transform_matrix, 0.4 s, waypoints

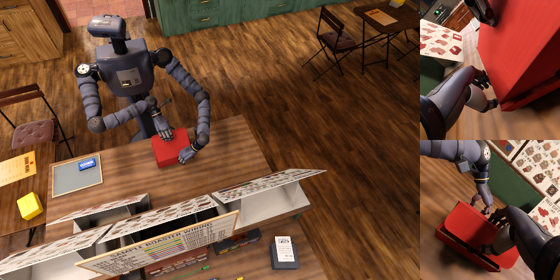R 435 132 160, 13 10 -99, 98 16 14, 63, tips 14 7 125, 21 85 125, 4 84 125, -12 80 121, -27 82 109. L 566 200 52, -6 0 -100, 0 100 0, 36, tips 15 -21 125, 21 -72 125, 4 -72 125, -13 -73 122, -27 -75 109. Base. Camera 1353 106 1382, -54 17 -82, 31 95 -1
right matrix: -0.168 0.978 0.126 0.435 0.983 0.156 0.098 0.132 0.076 0.140 -0.987 0.160; gripper: 0.063; thumb: 0.014 0.007 0.125; index: 0.021 0.085 0.125; middle: 0.004 0.084 0.125; ring: -0.012 0.080 0.121; little: -0.027 0.082 0.109
left matrix: -0.998 0.001 -0.056 0.566 0.001 1.000 0.002 0.200 0.056 0.002 -0.998 0.052; gripper: 0.036; thumb: 0.015 -0.021 0.125; index: 0.021 -0.072 0.125; middle: 0.004 -0.072 0.125; ring: -0.013 -0.073 0.122; little: -0.027 -0.075 0.109
base: 0.000 0.000 0.000

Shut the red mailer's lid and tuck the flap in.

right matrix: -0.169 0.968 0.185 0.446 0.983 0.150 0.108 0.132 0.077 0.200 -0.977 0.141; gripper: 0.060; thumb: 0.016 0.009 0.125; index: 0.021 0.084 0.125; little: -0.027 0.081 0.109
left matrix: -0.998 0.001 -0.056 0.566 0.001 1.000 0.001 0.201 0.056 0.001 -0.998 0.052; little: -0.027 -0.074 0.109
